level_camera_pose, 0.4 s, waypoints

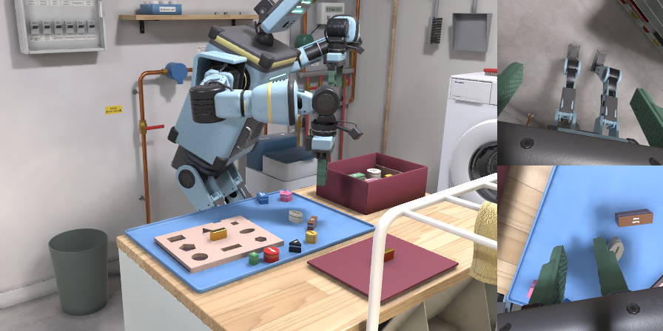R 193 421 1290, 0 100 0, -25 0 -97, 28. L 324 264 1936, 0 100 0, -39 0 -92, 110. Base. Camera 535, 0 29 96, 100 0 0
R548605573500600500475500403028 L581566734500600500461500408110 B500500500

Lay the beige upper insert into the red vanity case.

R531607562500600500425500434028
